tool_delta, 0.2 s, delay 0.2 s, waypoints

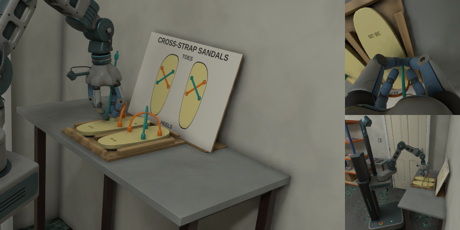R -166 433 1335, 14 99 6, 37 -11 92, 21, tips 0 -13 157, 14 0 157, 0 26 158, -26 0 158. Base. Camera 490, 3 30 95, 100 -10 0

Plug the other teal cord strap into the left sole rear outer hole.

R527480480497500513501t500500500i500500500m500501501r498500501 B500500500
